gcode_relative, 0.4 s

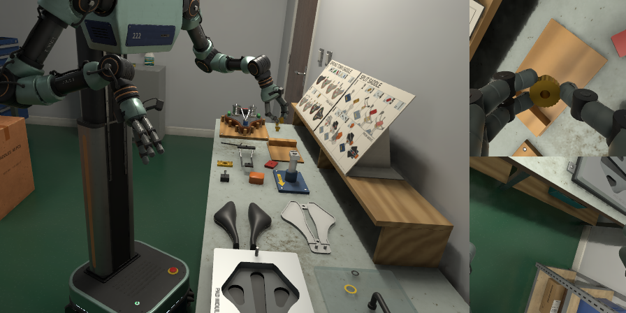R 378 -300 208, 55 -11 -83, 68 -51 52, 126, tips 0 -75 146, 12 74 147, -12 74 147. L 454 423 173, 43 20 -88, -38 -84 -38, 19, tips 0 18 145, 12 -17 146, -12 -19 147. Base. Camera 941 -934 557, -42 83 -38, 87 48 9

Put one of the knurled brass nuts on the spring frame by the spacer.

T1 G91 G1 X0.5 Y0.4 Z0.0 A-0.1 B-0.1 C0.0 S126.1
T2 G91 G1 X0.4 Y0.7 Z-0.4 A0.0 B0.0 C0.0 S4.1
M100 (base) -87.9 71.8 -0.1
